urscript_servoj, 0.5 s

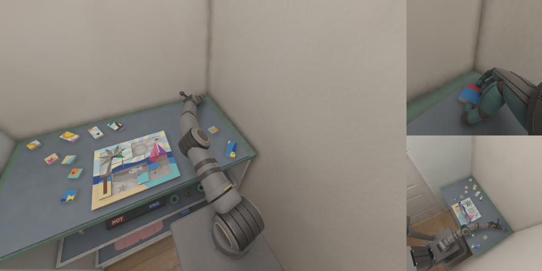R joints -10 74 -51 45 14 24 89, 764 -167 15, 64 5 -77, 24 -96 14, 30, tips 13 10 91, 13 69 92, 5 36 62. Torso joints 473. Base. Camera 12 126 583, 61 -28 -74, -41 -91 0
servoj([-0.1814, 1.2875, -0.8832, 0.7798, 0.2514, 0.4143, 1.5470])
rq_move(160)
set_thumb([0.013, 0.010, 0.091])
set_index([0.013, 0.069, 0.092])
set_middle([0.005, 0.036, 0.062])
set_torso([0.473])
set_base([0.000, 0.000, 0.0000])

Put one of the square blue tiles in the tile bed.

rq_move(189)
set_thumb([0.013, 0.016, 0.090])
set_index([0.014, 0.060, 0.090])
set_middle([0.005, 0.036, 0.061])
set_base([0.000, 0.000, 0.0001])
